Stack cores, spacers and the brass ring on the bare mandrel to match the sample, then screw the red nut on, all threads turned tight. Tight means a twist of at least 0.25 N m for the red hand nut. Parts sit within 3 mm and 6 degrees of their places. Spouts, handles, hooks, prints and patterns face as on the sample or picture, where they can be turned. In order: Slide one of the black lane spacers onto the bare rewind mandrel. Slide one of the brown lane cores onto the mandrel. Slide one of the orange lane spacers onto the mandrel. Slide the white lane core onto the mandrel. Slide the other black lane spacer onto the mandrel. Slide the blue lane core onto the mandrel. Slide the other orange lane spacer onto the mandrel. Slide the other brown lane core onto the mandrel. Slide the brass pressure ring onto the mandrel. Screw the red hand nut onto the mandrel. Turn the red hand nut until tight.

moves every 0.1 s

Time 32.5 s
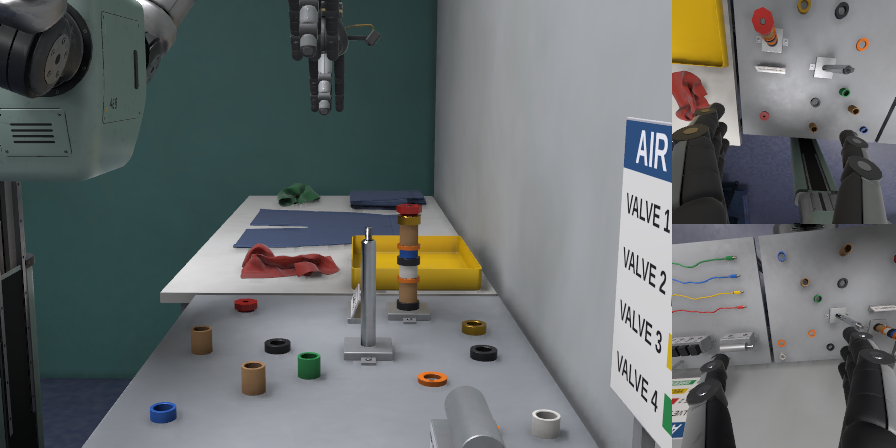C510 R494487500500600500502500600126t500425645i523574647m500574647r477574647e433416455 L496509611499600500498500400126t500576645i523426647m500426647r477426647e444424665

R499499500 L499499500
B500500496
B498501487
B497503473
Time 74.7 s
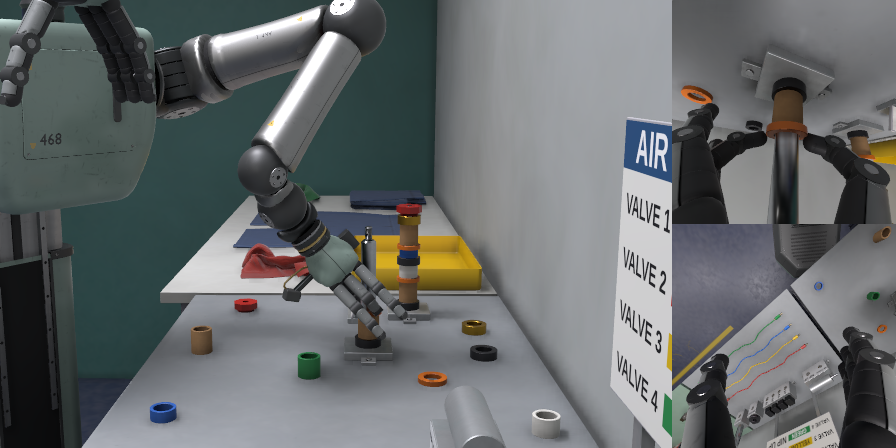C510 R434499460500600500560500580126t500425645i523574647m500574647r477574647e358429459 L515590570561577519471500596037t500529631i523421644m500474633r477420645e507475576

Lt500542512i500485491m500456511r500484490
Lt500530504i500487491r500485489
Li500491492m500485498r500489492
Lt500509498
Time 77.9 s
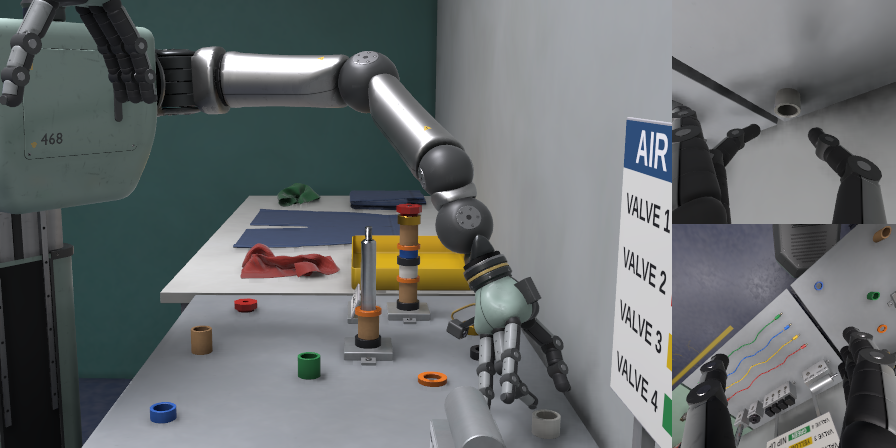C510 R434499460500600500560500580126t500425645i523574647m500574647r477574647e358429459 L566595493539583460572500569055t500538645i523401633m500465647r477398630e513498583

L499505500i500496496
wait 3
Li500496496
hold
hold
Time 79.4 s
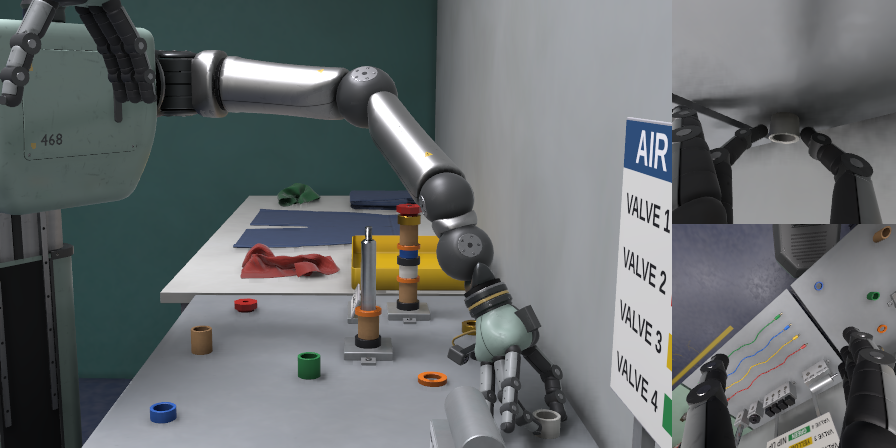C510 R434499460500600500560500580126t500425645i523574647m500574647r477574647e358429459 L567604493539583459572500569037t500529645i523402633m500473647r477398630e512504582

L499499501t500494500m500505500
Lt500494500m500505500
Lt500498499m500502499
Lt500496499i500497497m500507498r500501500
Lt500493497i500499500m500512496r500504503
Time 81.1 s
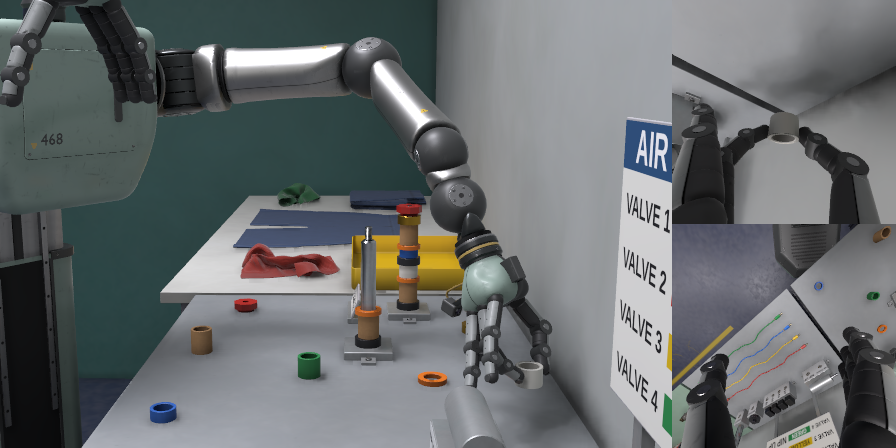C510 R434499460500600500560500580126t500425645i523574647m500574647r477574647e358429459 L561588496533583454581500559029t500524645i523415642m500477646r477413641e515490593

L466463514500513500500e500475530
L466462514500513500500
L465462515501513500500
L464463514501514500500
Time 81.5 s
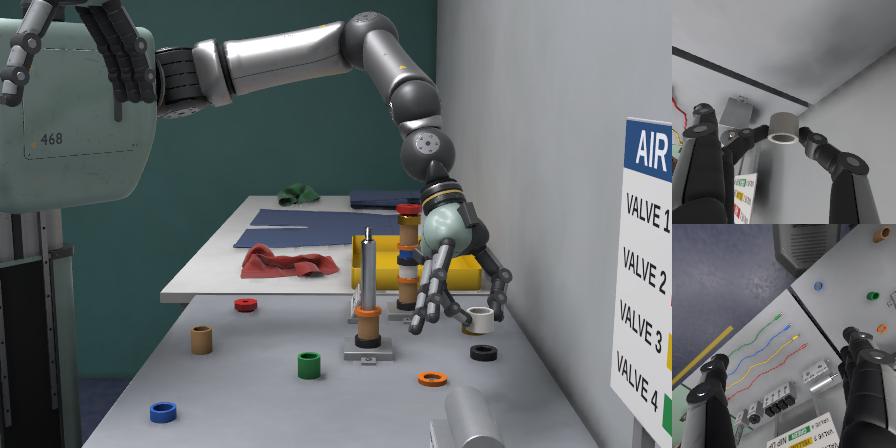C510 R434499460500600500560500580126t500425645i523574647m500574647r477574647e358429459 L545570502522582448592500539029t500524645i523415643m500477646r477417644e514479607

L465463514500514500500
L465462514500513501500e492480524
L466463513500513501500
L468466512501512500500
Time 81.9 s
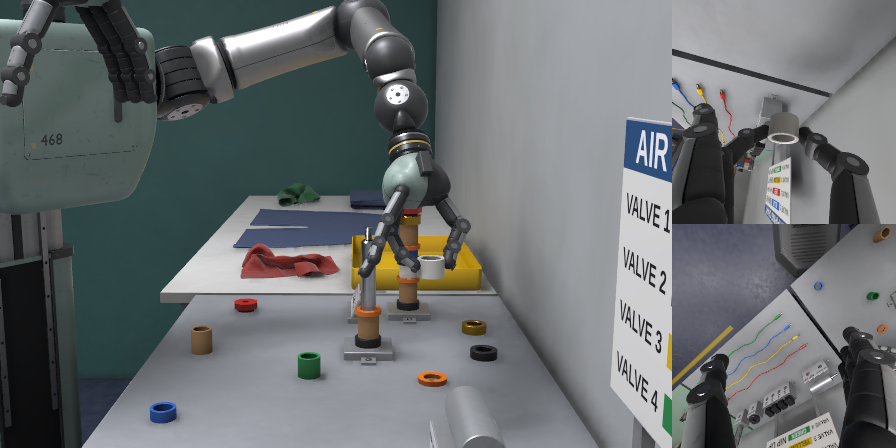C510 R434499460500600500560500580126t500425645i523574647m500574647r477574647e358429459 L529554508511582444598500520029t500524645i523415643m500477646r477418644e511471619

L472470511501510500500
L478476509500508500500
L485484506500506500500
L491490503
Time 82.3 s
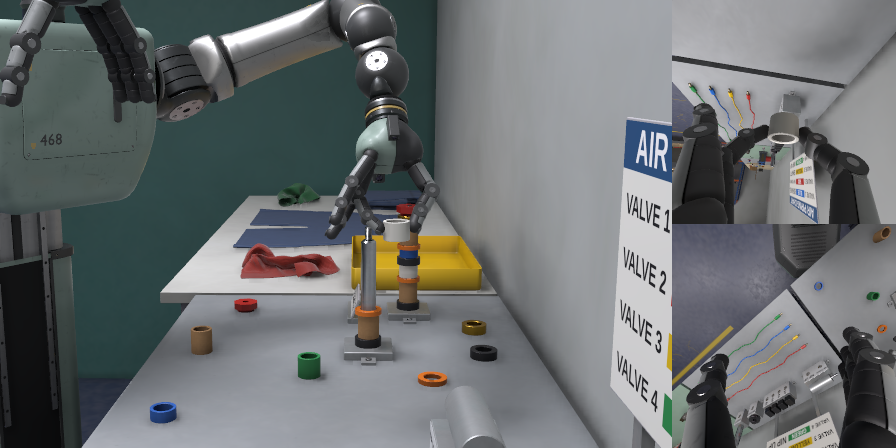C510 R434499460500600500560500580126t500425645i523574647m500574647r477574647e358429459 L520544512505582443600500508029t500524645i523415643m500477646r477418644e508467625

L495495501500502500500
hold
hold
hold
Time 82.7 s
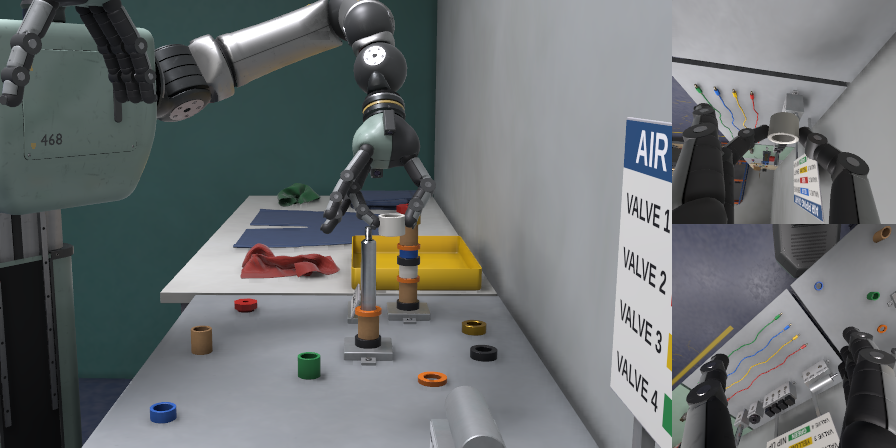C510 R434499460500600500560500580126t500425645i523574647m500574647r477574647e358429459 L519543512504582443600500506029t500524645i523415643m500477646r477418644e508467626

B499499504
B497497515
B493494531
B490491546
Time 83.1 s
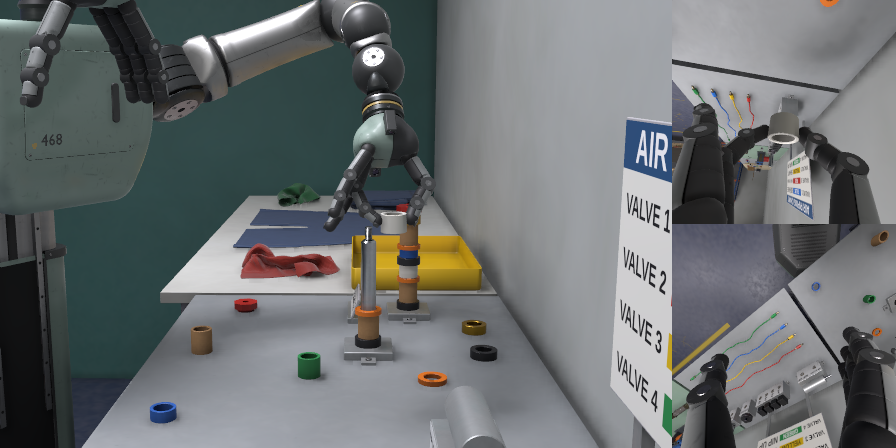C510 R439499463500600500555500584126t500425645i523574647m500574647r477574647e361429458 L520543520507582444599500512029t500524645i523415643m500477646r477418644e503467632

L498498502500500500500 B487488557
B486486565
B485485569
B485486569
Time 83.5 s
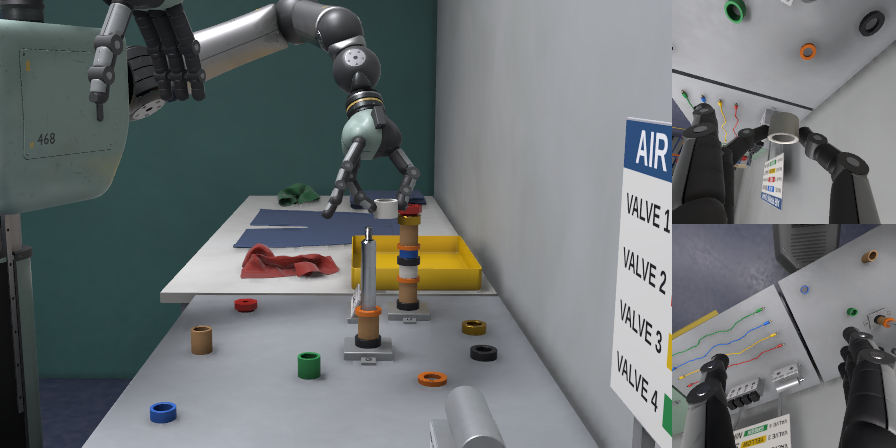C510 R448499475500600500539500592126t500425645i523574647m500574647r477574647e374429455 L518542544517582446596500529029t500524645i523415643m500477646r477418644e481467653

B486487565
B488488556
B491491544
B494494531
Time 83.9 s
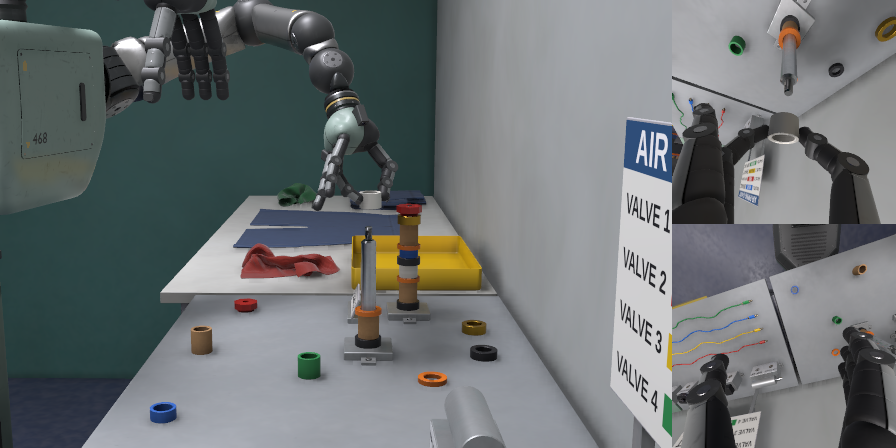C510 R457499487500600500522500598126t500425645i523574647m500574647r477574647e387429455 L513542569526582450589500546029t500524645i523415643m500477646r477418644e458467668

B497497515
hold
hold
hold
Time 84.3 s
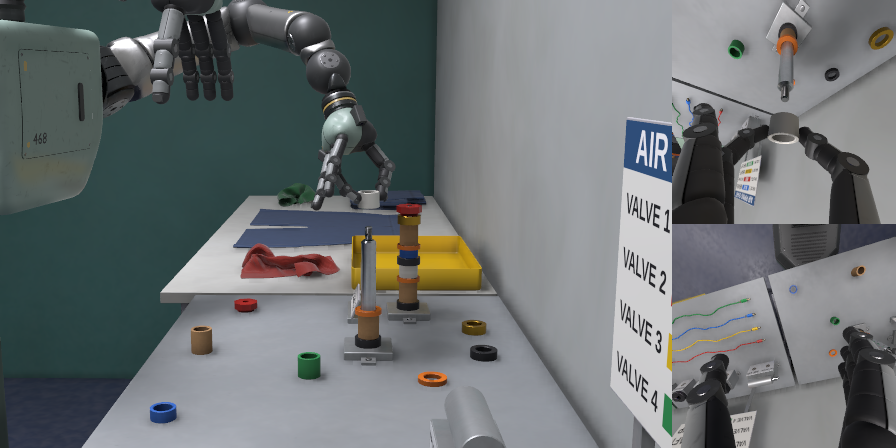C510 R458499488500600500520500598126t500425645i523574647m500574647r477574647e389429455 L513543571527583450588500548029t500524645i523415643m500477646r477418644e455467669

hold
L498505500
L499512499
L500519499
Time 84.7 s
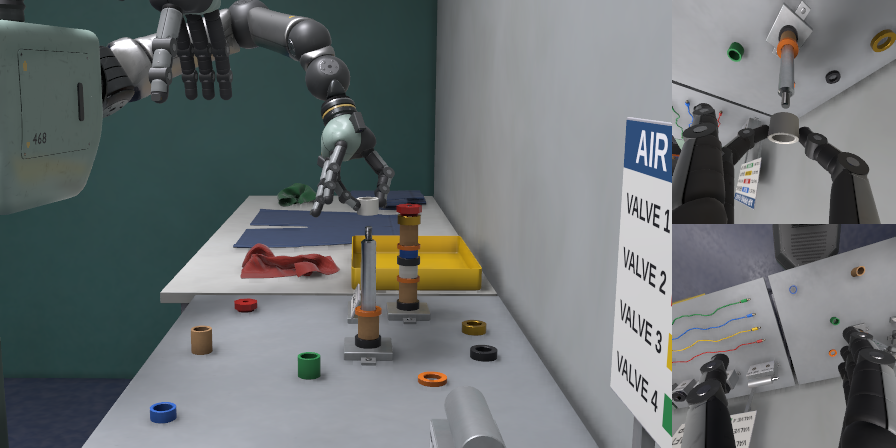C510 R457499488500600500520500598126t500425645i523574647m500574647r477574647e389429455 L513546570527583450588500548029t500524645i523415643m500477646r477418644e456468669

L500521499
L499520499
L499515499
L499514500
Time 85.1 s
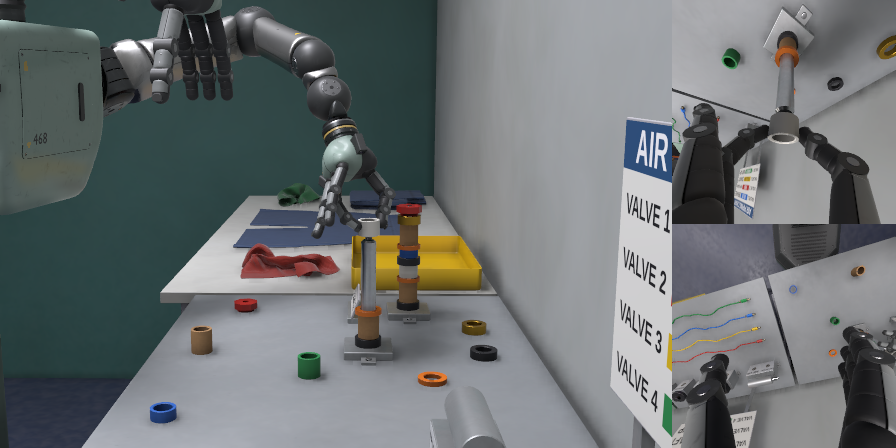C510 R457499488500600500520500598126t500425645i523574647m500574647r477574647e389429455 L513555570527583450588500548029t500524645i523415643m500477646r477418644e458472669

L499515500
L499517500e505506496
L499521500e506508495
L499527500e507512496
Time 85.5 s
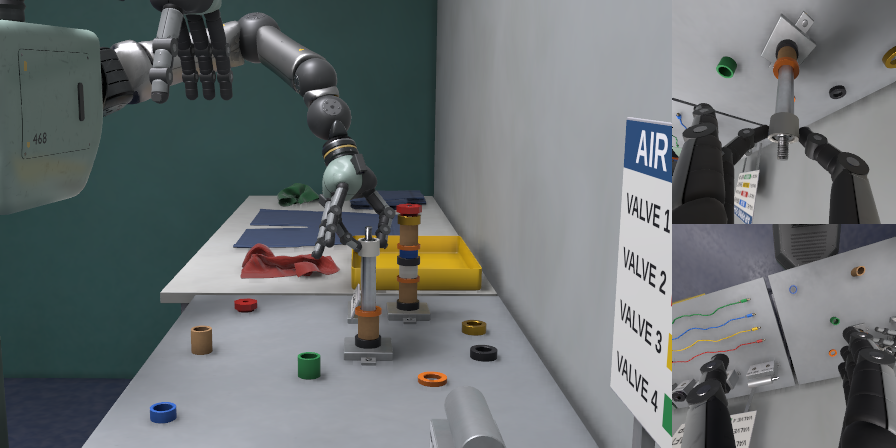C510 R457499488500600500520500598126t500425645i523574647m500574647r477574647e389429455 L513564570527583450588500548029t500524645i523415643m500477646r477418644e459475668

L499532500e508521497
L500533500e508526498
L499533500
L499528500
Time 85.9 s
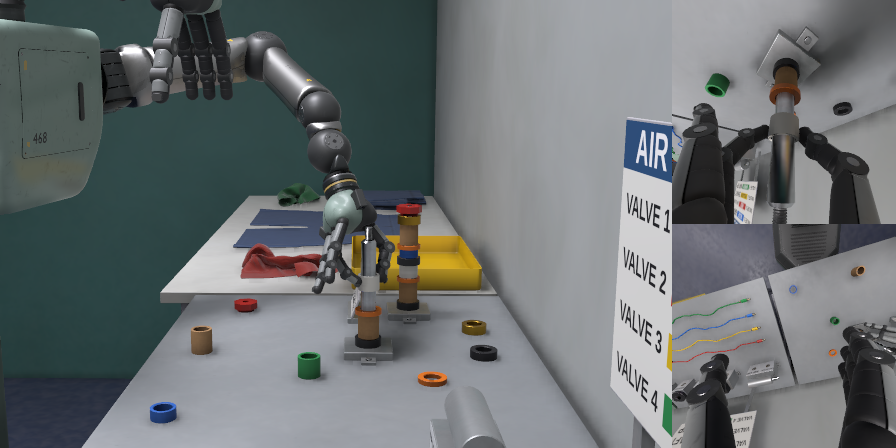C510 R457499488500600500520500598126t500425645i523574647m500574647r477574647e389429455 L513577570527583450588500548029t500524645i523415643m500477646r477418644e462485667

L499523499
L499516499
L499510500
L499504500
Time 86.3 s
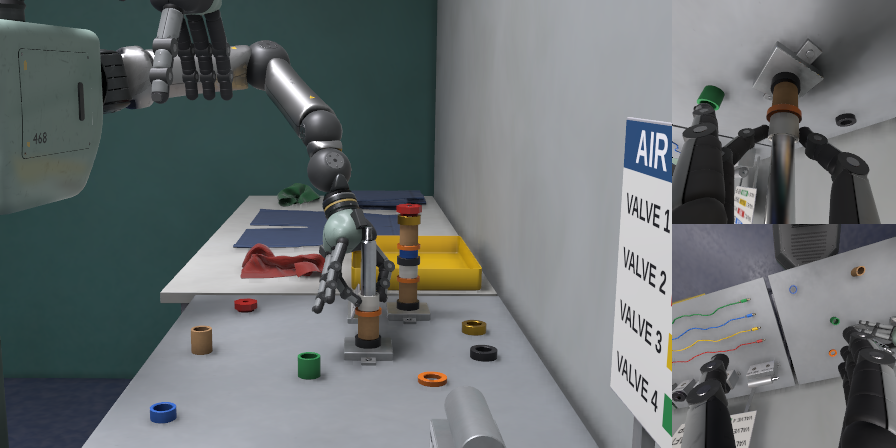C510 R457499488500600500520500598126t500425645i523574647m500574647r477574647e389429455 L513585570527583450588500548029t500524645i523415643m500477646r477418644e464489666

hold
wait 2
Lt500495499i500498499m500508498
L499499499500499500500t500499500i500499500m500501500
L499494500t500501500m500499500
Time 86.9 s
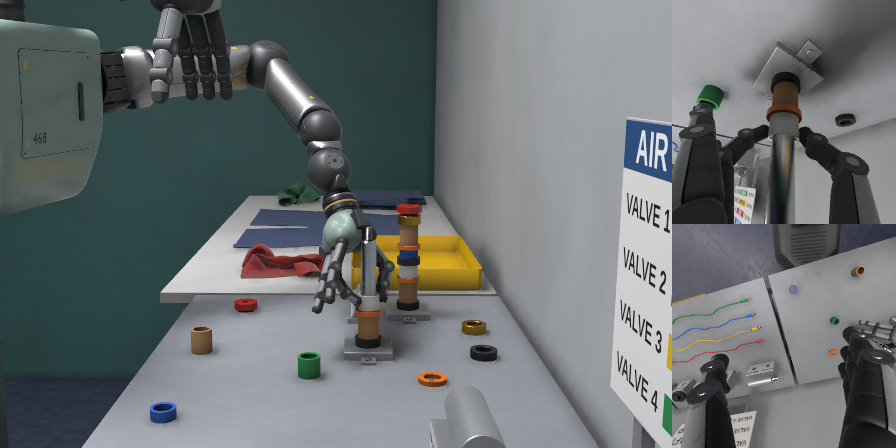C510 R457499488500600500520500598126t500425645i523574647m500574647r477574647e389429455 L513585570527583451588500548030t500524645i523415643m500477646r477418644e464489666

L498486501500501500500
L498472503t500501500i500501500m500499500
L496461505t500501500i500501501e491480508
L495452506t500505500i500498499m500496500r500497499e489477508
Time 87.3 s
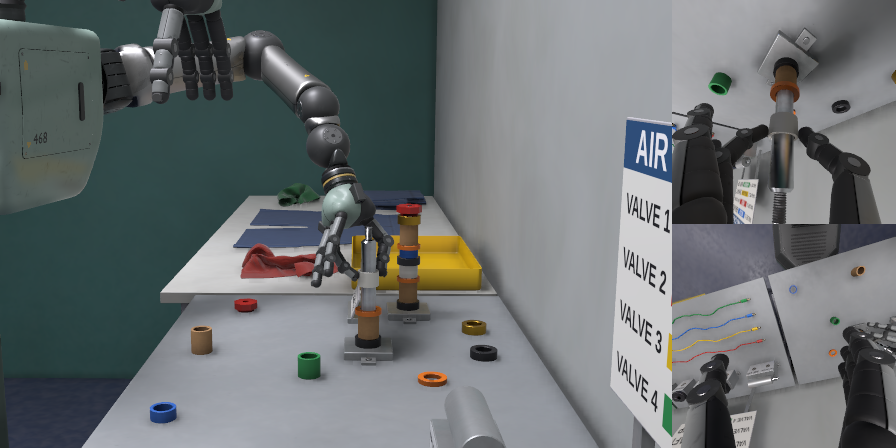C510 R457499488500600500520500598126t500425645i523574647m500574647r477574647e389429455 L512572572527582450588500547033t500526645i523416643m500475647r477417644e461484669

L496449505t500508500i500490494m500492500r500489493e488477508
L497449504t500511500i500487491m500490500r500486490e489478506
L500452500t500512500i500491494m500489500
L512468486t500510500m500491500r500490493
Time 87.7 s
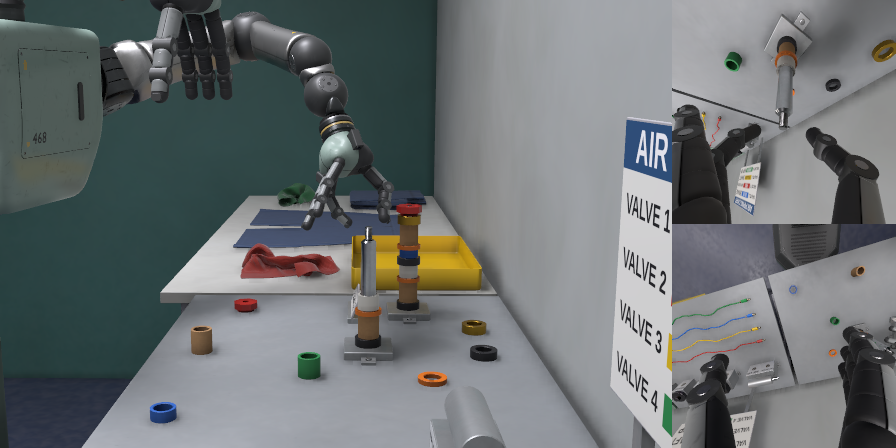C510 R457499488500600500520500598126t500425645i523574647m500574647r477574647e389429455 L512551572527582450588500547055t500537645i523405636m500464647r477404635e456475672

L525487472i500495496r500493494
L535503469i500494494r500495496
L539512477i500494495r500497497e522503465
L543514490e518507470
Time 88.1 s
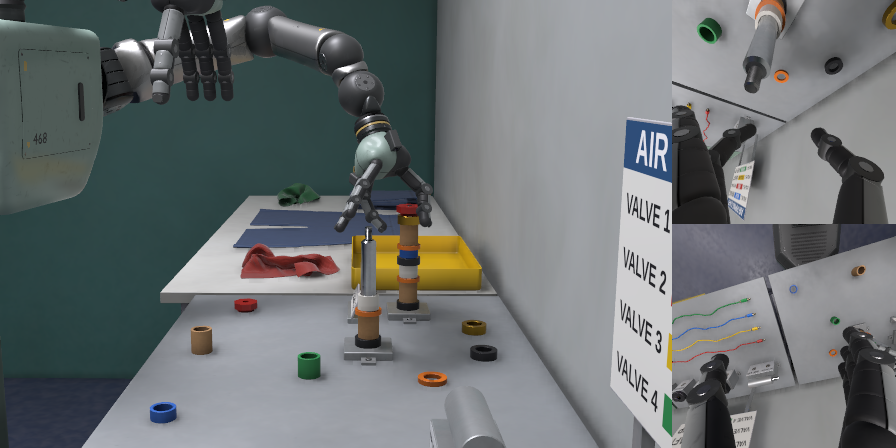C510 R458499488500600500520500598126t500425645i523574647m500574647r477574647e389429455 L528553561526583450588501547064t500541645i523400632m500460647r477399630e465473658

L544514501t500501500i500496496r500499499e515510475
L545515507i500498498
L546517508
L543523507i500497497
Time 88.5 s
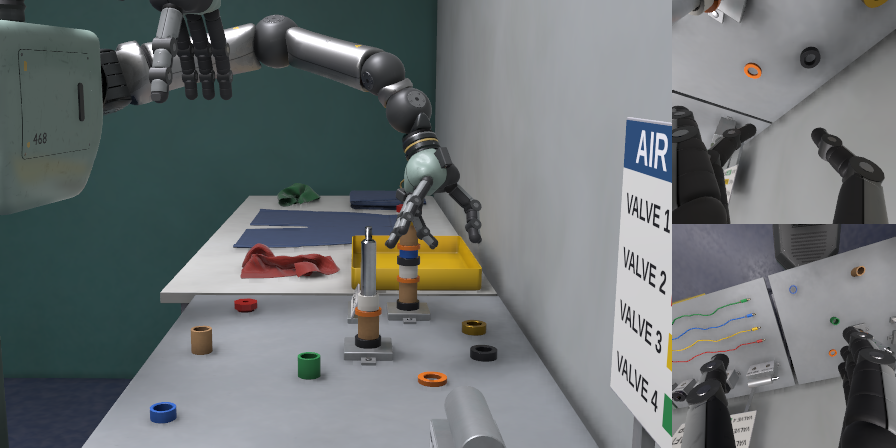C510 R457499488500600500520500598126t500425645i523574647m500574647r477574647e389429455 L546559563526583450588501547064t500542645i523400631m500460647r477398629e471478647

L537530506
L526538505
L516544503
L507546502
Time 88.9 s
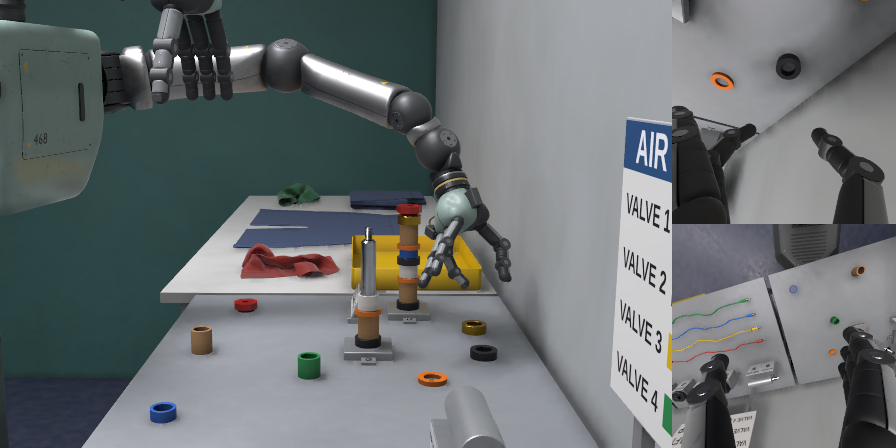C510 R457499488500600500520500598126t500425645i523574647m500574647r477574647e389429455 L559576565526583450588500547064t500542645i523400631m500460647r477398629e476490637

L501545501
L499537500
L499530500
L499518500
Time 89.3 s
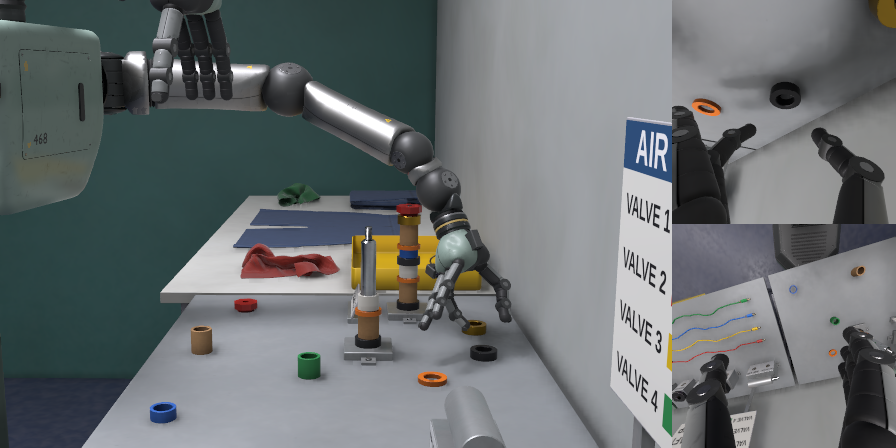C510 R457499488500600500520500598126t500425645i523574647m500574647r477574647e389429455 L560594565526583450588500547064t500542645i523400631m500460647r477398629e477501633

L498511500
L498504500
hold
hold
hold
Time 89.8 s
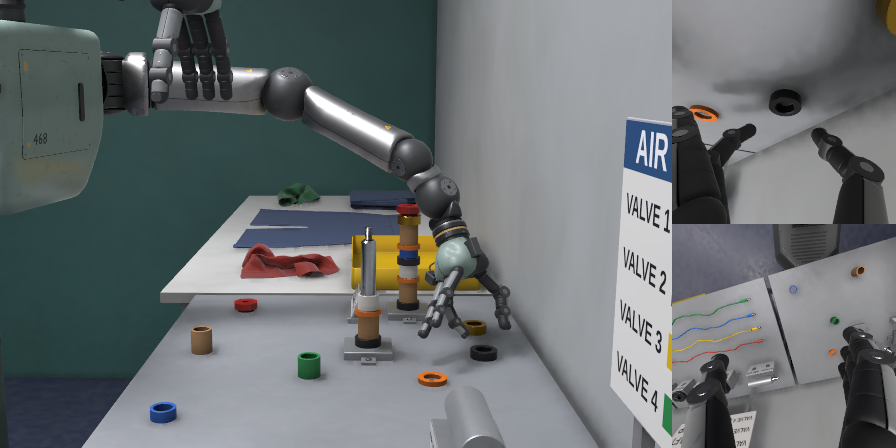C510 R457499488500600500520500598126t500425645i523574647m500574647r477574647e389429455 L559596565527583451588500547064t500542645i523400631m500460647r477398629e477503633

hold
hold
hold
L499499501
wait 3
L499504500t500497500i500498498m500503500
L499510500t500495500m500505500
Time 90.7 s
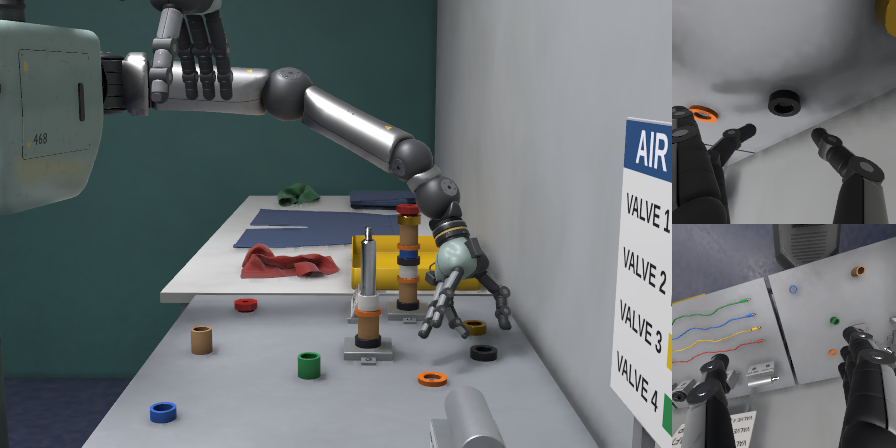C510 R457499488500600500520500598126t500425645i523574647m500574647r477574647e389429455 L560597565527583451588500547064t500541645i523400631m500460647r477398629e477504632

L499516500
L499519500t500495500m500505500
L499515500t500495500i500497497m500505500
L498509500t500495500m500505500
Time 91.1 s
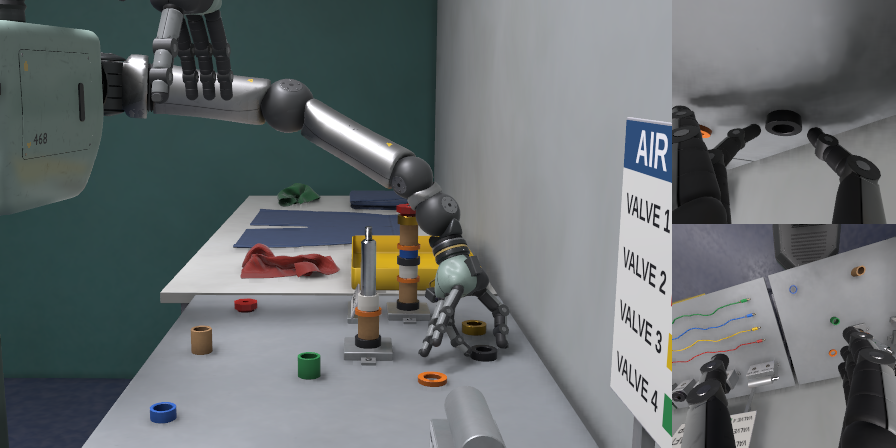C510 R457499488500600500520500598126t500425645i523574647m500574647r477574647e389429455 L560604565526583451588500547053t500536645i523401632m500466647r477398629e477509630

L499503500t500495500m500505500
Lt500495500m500505500
Lt500494500m500506500
Lt500494500m500506500
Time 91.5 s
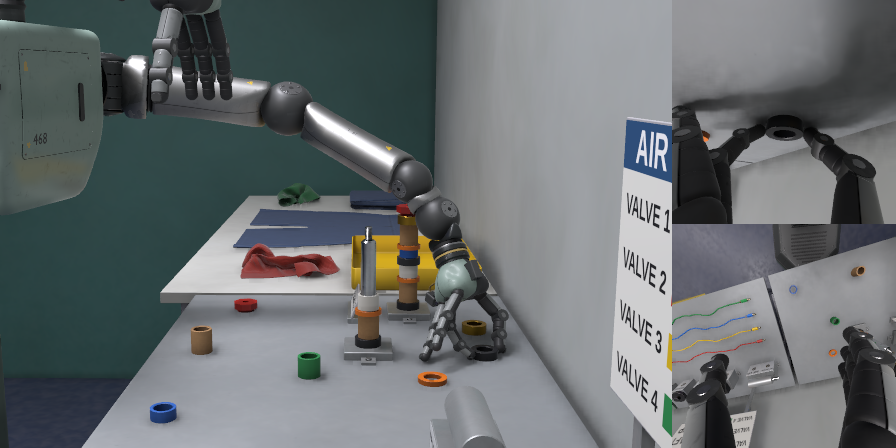C510 R457499488500600500520500598126t500425645i523574647m500574647r477574647e389429455 L560605565527583451588500547042t500531645i523401632m500471647r477398629e477510629

Lt500499500m500501500
Lt500496499i500497497m500506498r500501501
Lt500493498i500500499m500512497r500504503
Lt500491497i500503503m500515495r500506505
